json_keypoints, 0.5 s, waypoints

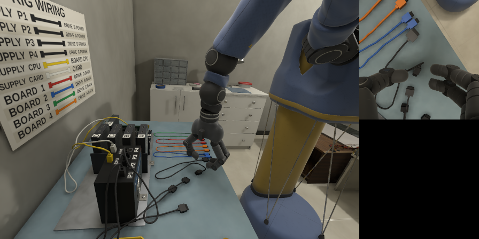R 315 -756 853, -4 3 -100, 63 78 0, 38, tips 0 -31 159, 15 29 160, -15 29 160. Base. Camera 787 -901 1231, -91 9 -41, 7 100 7
{"arm": {"points": [319.6, -759.8, 972.5, 296.9, -778.3, 852.6, 333.5, -733.4, 852.7], "thumb": [0.0, -31.2, 158.7], "index": [15.2, 29.1, 159.9], "middle": [-15.2, 29.3, 159.9]}, "base": [0.0, 0.0, 0.000]}

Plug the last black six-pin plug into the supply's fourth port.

{"arm": {"points": [319.8, -757.2, 967.2, 291.4, -764.5, 847.4, 342.6, -738.2, 847.5], "index": [15.2, 29.2, 159.8], "middle": [-15.2, 29.1, 159.8]}}
